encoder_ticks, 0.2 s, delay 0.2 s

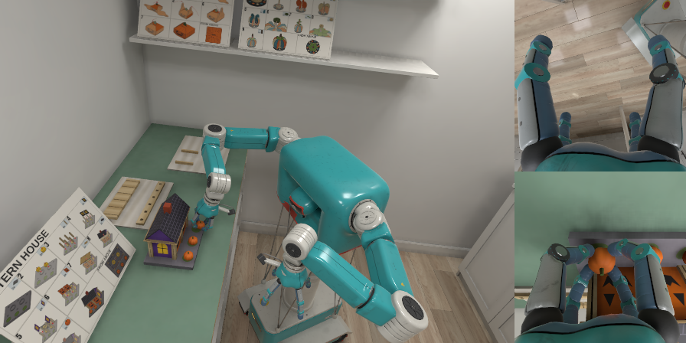R joints 93 39 -76 100 -103 92 -116, 499 -106 48, 26 -13 -96, 93 29 22, 27, tips 0 -19 123, 21 0 123, 0 21 123, -19 0 122. L joints 65 77 -33 120 -77 109 -31, 385 327 138, 0 0 -100, 0 -100 0, 126, tips 0 73 123, 73 0 123, 0 -73 123, -73 0 123. Torso joints 329. Base. Camera 768 744 934, -41 -71 -58, -89 44 10
3102,2489,1185,3181,881,3090,727,27,0,-19,123,21,0,123,0,21,123,-19,0,122,2786,2927,1669,3411,1169,3288,1698,126,0,73,123,73,0,123,0,-73,123,-73,0,123,329,0,0,2048

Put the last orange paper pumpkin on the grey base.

3089,2504,1178,3176,871,3076,708,12,0,-8,117,4,-1,115,2,5,116,-5,-1,115,2786,2927,1669,3411,1169,3288,1697,126,0,73,123,73,0,123,0,-73,123,-73,0,123,329,0,0,2048
